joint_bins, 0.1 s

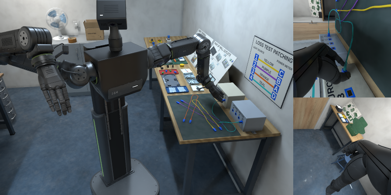R joints 33 123 -1 121 -63 69 -153, 360 -348 483, 0 0 -100, 100 0 0, 81, tips 13 -10 103, 18 89 104, 3 90 105, -11 90 102, -24 88 86. L joints -40 105 -60 86 -80 -64 143, 220 673 49, 38 59 -71, -85 52 -2, 8, tips 13 -25 104, 13 -55 105, 5 -36 59, -8 -33 54, -18 -33 48. Torso joints 760. Base. Camera 967 -453 836, -71 48 -52, 57 82 -1

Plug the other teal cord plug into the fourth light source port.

128 128 128 128 128 128 128 255 128 128 128 128 128 128 128 128 128 128 128 128 128 128 128 128 128 129 128 128 129 128 13 127 125 128 128 132 128 128 128 129 128 128 128 128 128 128 128 128 128 128
